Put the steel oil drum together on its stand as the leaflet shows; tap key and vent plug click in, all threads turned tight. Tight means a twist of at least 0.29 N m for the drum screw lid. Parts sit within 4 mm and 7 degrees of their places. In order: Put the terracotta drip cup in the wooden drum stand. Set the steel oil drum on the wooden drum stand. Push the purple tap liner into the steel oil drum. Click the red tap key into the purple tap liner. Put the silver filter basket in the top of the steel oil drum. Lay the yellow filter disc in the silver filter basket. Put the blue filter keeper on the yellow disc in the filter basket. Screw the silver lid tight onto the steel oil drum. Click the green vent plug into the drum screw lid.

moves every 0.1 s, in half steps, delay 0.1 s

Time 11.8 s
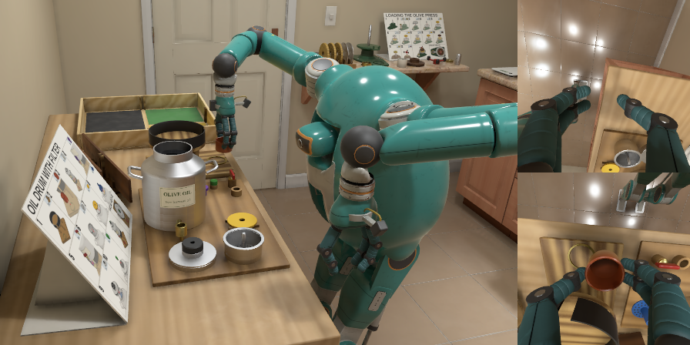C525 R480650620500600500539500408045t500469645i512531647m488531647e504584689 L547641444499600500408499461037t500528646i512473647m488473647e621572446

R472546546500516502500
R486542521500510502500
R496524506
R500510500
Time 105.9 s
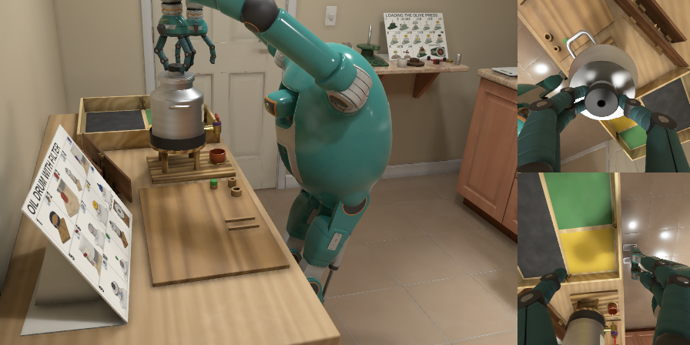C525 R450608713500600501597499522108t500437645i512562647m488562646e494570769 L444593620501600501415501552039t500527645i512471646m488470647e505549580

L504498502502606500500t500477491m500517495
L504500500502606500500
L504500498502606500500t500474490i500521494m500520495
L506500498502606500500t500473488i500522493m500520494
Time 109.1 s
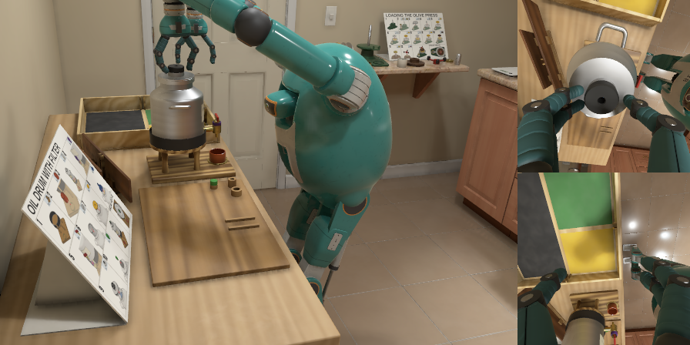C525 R450608713500600501597499522108t500437645i512562647m488562646e494570769 L445593620501600500581499558056t500537646i512464647m488464646e501555575

L498500500498398500500
L498500502500398500500
L498500502500398500500
L498498500498398500500e509484509
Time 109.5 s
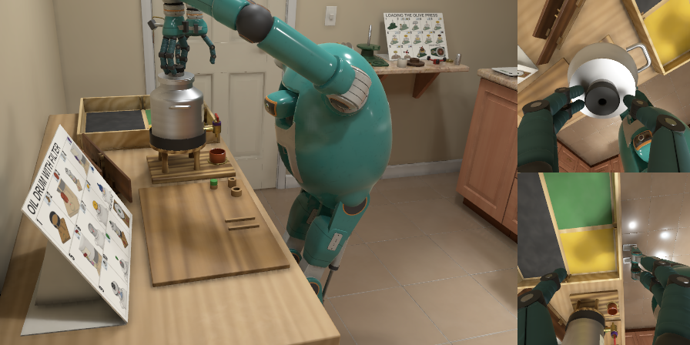C525 R450608713500600501597499522108t500437645i512562647m488562646e494570769 L445593620501600501528499596056t500537646i512464647m488464646e502554576

L498500500498398500500
L498500502498398500500
L498502500498398500500
L498498498498398500500
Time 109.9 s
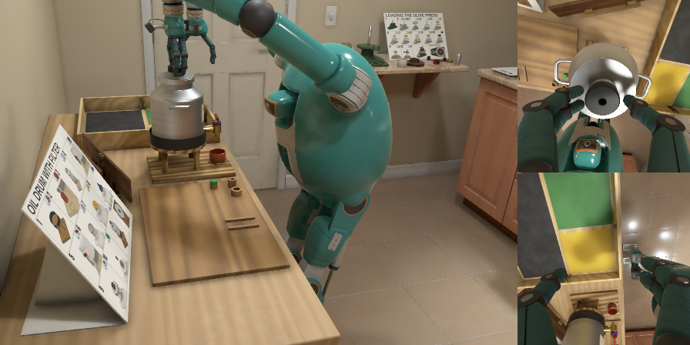C525 R450608713500600501597499522108t500437645i512562647m488562646e494570769 L445593621501600500453500588056t500537646i512464647m488464646e503551578

L498498498498398500500e513482511
L498500498498400500500
L498500498498400502500
L498504498498398500500
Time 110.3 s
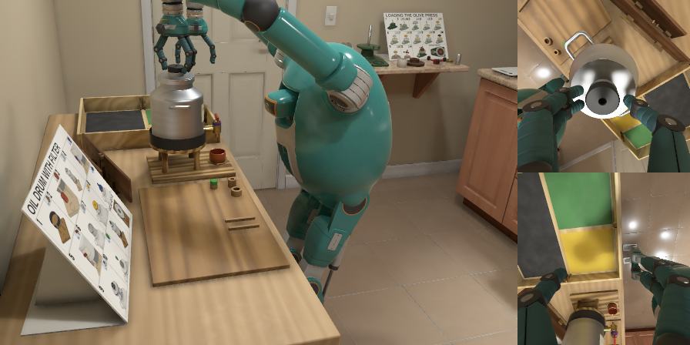C525 R450608713500600501597500522108t500437645i512562647m488562646e494570769 L444593620501600500405501531056t500537646i512464647m488464646e505547580

L500498498498398500500
L500498498498400500500t500497500i500503500m500502500
L500500498500412500500t500495500i500505500m500505500
L500500498500430500500t500495500i500505500
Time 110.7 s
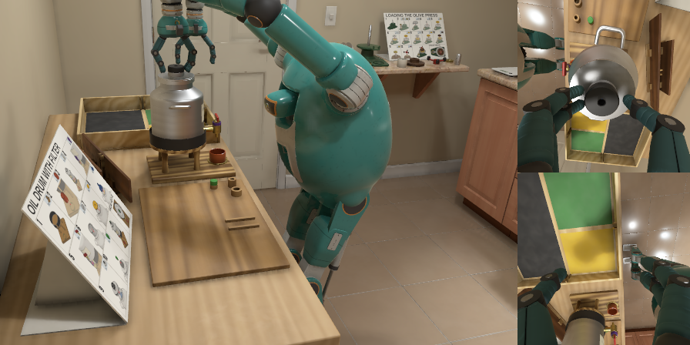C525 R450608713500600501597499522108t500437645i512562647m488562646e494570769 L444593620501600500409501458053t500536646i512465647m488465647e507545582

L500500498498458500500t500495500i500505500m500505500
L500500500498484500500t500495500i500505500m500505500
Lt500495500i500500499m500501500
Lt500495500i500499500m500499500
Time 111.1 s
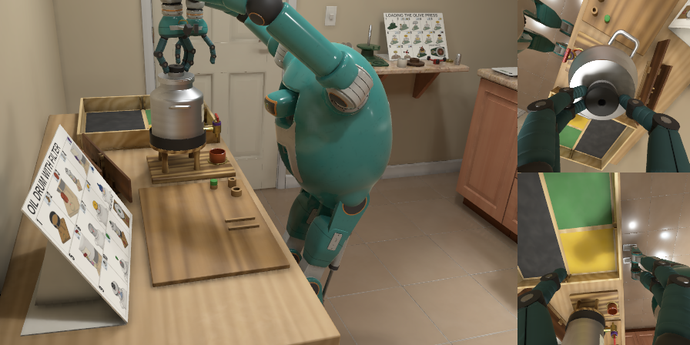C525 R450608713500600501597500522108t500437645i512562647m488562646e494570769 L444593619501600500424501436043t500530646i512469647m488470647e508544583

Lt500493498i500507499m500506499
Lt500484495i500516497m500515497
L500500502502508500500t500475490i500524494m500523494
L500500500502532500500i500523493m500522493e504498498
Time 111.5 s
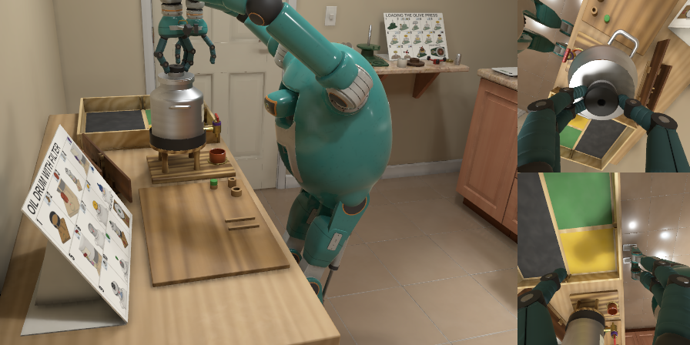C525 R450608713500600501597499522108t500437645i512562647m488562646e494570769 L444593619501600500422501437039t500527645i512470647m488471647e508544583

L500500500500558500500t500473489i500523493m500522493
L500500502500580500500
L500500502502594500500
L500500502502598500500
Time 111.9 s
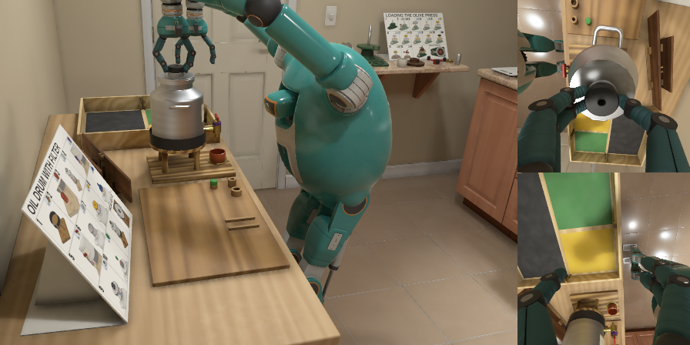C525 R450608713500600501597499522108t500437645i512562647m488562646e494570769 L444593620501600500402501479038t500527645i512471646m488471646e507545582

L502500502502598500500
L502500502502598500500
L502500502502600500500
L502500502502598500500
